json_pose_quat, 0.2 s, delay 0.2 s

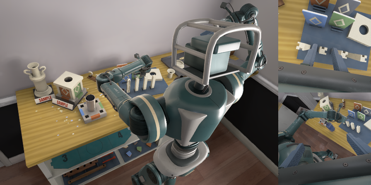R 272 -246 555, 35 71 -61, 70 -63 -33, 110. L 540 -55 164, 46 -9 -88, -18 -98 0, 38. Base. Camera -284 485 968, 59 -40 -70, -49 -87 9
{"right": {"position": [0.272, -0.246, 0.555], "rotation": [0.307, -0.847, -0.299, -0.314], "gripper": 0.110}, "left": {"position": [0.540, -0.055, 0.164], "rotation": [0.023, 0.966, -0.086, 0.243], "gripper": 0.038}, "base": [0.000, 0.000, 0.000]}

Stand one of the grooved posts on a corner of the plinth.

{"left": {"position": [0.542, -0.055, 0.134]}}
